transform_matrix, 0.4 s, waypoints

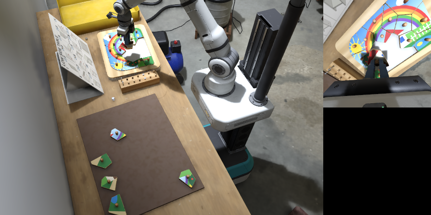R 408 -417 998, 0 0 -100, -63 -78 0, 11. Base. Camera 652 827 2078, -20 -56 -80, -94 34 -1
matrix: 0.777 -0.629 -0.001 0.408 -0.629 -0.777 0.003 -0.417 -0.003 -0.002 -1.000 0.998; gripper: 0.011
base: 0.000 0.000 0.000

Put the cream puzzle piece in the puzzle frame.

matrix: 0.634 -0.774 -0.003 0.390 -0.774 -0.634 0.000 -0.489 -0.002 0.002 -1.000 0.970; gripper: 0.000
